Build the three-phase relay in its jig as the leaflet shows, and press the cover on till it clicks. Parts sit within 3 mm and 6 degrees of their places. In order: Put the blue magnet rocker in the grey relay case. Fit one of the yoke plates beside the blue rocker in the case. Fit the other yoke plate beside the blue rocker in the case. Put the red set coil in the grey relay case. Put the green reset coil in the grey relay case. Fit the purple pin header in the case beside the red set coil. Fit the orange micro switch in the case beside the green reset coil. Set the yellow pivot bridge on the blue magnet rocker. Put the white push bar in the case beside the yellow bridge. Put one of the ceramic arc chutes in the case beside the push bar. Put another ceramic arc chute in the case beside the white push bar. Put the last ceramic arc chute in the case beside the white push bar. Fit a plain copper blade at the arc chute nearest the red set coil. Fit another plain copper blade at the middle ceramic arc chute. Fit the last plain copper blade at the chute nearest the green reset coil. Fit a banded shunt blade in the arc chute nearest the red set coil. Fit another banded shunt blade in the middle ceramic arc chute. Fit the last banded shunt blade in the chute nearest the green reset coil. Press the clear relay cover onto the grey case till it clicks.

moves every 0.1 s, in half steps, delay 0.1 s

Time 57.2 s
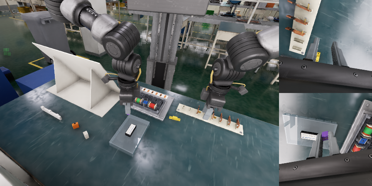C539 R494606355500600500508500600015e445512375 L570608350500600500469500405031e620504337

R601500559500532500500e583494482
R599502558500532500500e587506489
R595510556500532500500e588508494
R581518548501530499500e579514500
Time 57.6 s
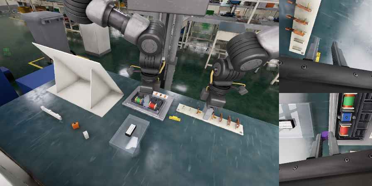C539 R512606365500600500528500596015e457512372 L570608350500600500469500405031e620504337

R555524532501526499500
R527524518500522500500
R507516507
hold
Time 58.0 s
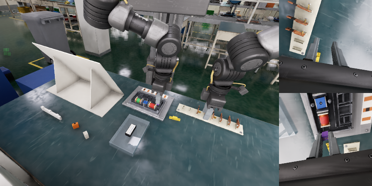C539 R524610372500600500545500589015e469516373 L571608350500600500469500405031e620504337

hold
R500500500
hold
R500506500
